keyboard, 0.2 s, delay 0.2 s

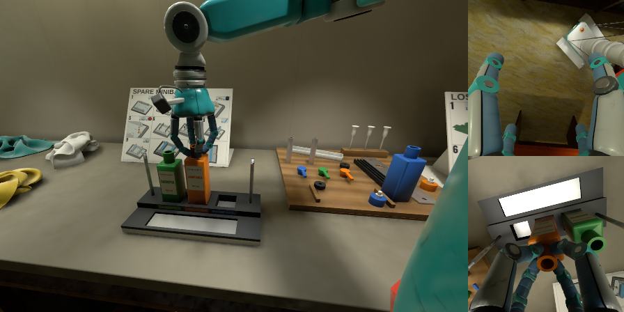R -81 144 369, -1 100 0, -41 0 91, 17, tips 0 -13 123, 16 0 122, 0 17 122, -15 0 122. L -403 -119 -118, 0 100 0, 70 0 71, 126, tips 0 73 123, 73 0 123, 0 -73 123, -73 0 123. Base. Head -46 23. Camera 1105, 0 39 92, 100 0 0

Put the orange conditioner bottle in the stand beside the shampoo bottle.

R> a1 f4 w1 x15
